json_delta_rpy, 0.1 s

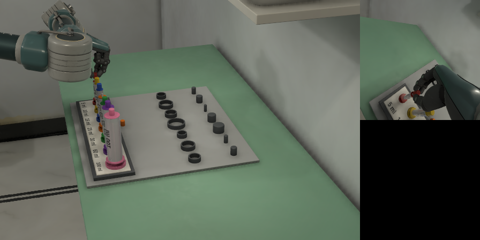R 397 133 122, 0 0 -100, 80 60 1, 5, tips 15 34 124, 24 54 125, 7 54 125, -10 43 56, -22 41 51. Camera 590 -1510 805, 3 89 -46, 100 -4 -2

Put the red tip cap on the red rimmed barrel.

{"arm": {"position": {"x": 0.1, "y": -0.2, "z": -2.4}, "grip": 0.00}}
